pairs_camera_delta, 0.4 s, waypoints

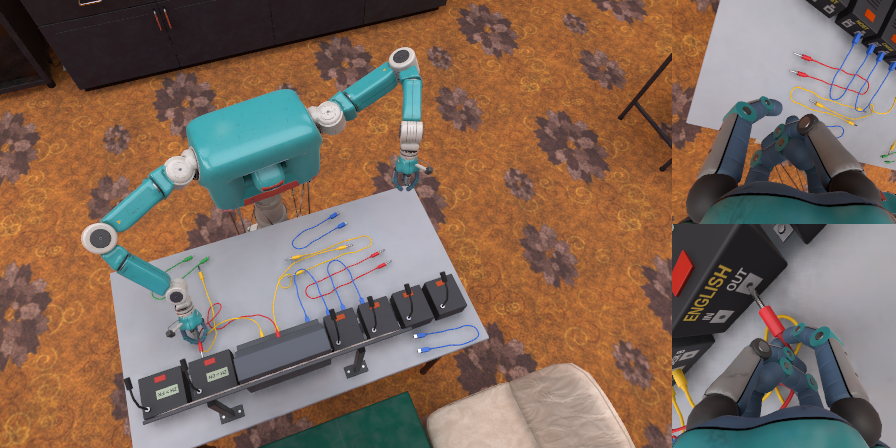R -478 407 1615, 21 87 45, -30 -38 88, 0, tips 0 18 96, 8 0 121, 0 -16 69, -7 0 121. L 240 -126 1614, -1 79 61, 1 61 -79, 0, tips 0 -18 96, 12 0 123, 0 16 68, -12 0 123. Base. Camera 1659, 1 -47 -88

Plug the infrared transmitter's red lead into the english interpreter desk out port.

R: position x=+2 y=+6 z=-3 rotation rx=+0.4 ry=-0.3 rz=-0.2 thumb thumb_x=+0 thumb_y=+6 thumb_z=-11 index index_x=-10 index_y=+0 index_z=-6 middle middle_x=+0 middle_y=-1 middle_z=+7 ring ring_x=+13 ring_y=+0 ring_z=-8 | L: position x=+0 y=+0 z=+0 thumb thumb_x=+0 thumb_y=-6 thumb_z=-11 index index_x=+0 index_y=+0 index_z=+0 middle middle_x=+0 middle_y=+0 middle_z=+7 ring ring_x=+0 ring_y=+0 ring_z=+0 | base forward=+0 left=+0 turn_left=+0.0
